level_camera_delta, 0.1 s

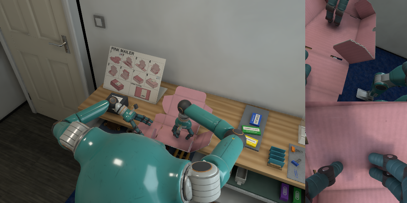R 155 1050 921, 2 100 6, -91 -1 42, 36, tips 0 -27 146, 12 25 146, -12 26 146. L -50 996 932, 79 47 -39, -27 -31 -91, 126, tips 0 75 145, 12 -75 147, -12 -74 147. Base. Camera 1890, -1 65 76, 100 1 0

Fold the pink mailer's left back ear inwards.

R500511499499500499515t500498501i500525503m500501500 L499504550500500500499i500500500m500500500 B500500500
